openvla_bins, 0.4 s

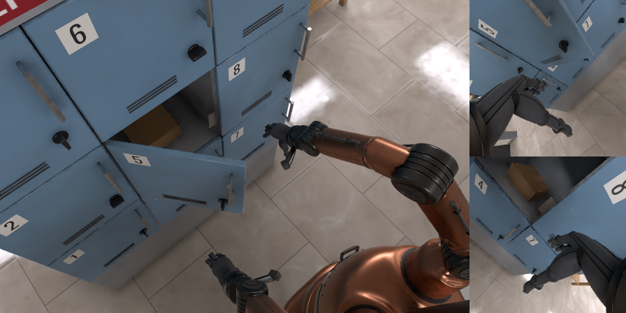R 128 -34 1218, 1 41 91, -64 -70 32, 81, tips 13 -10 103, 18 89 104, 3 90 105, -11 90 102. L -19 303 1057, 1 41 91, 64 70 -32, 81, tips 13 10 103, 18 -89 104, 3 -89 105, -11 -90 102. Camera 2059, -1 -41 -91

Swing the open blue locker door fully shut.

142 126 129 128 128 128 255 128 128 128 128 128 128 128 128 128 128 128 128 125 116 139 147 136 111 173 128 115 129 128 140 129 128 140 128 128 140 128
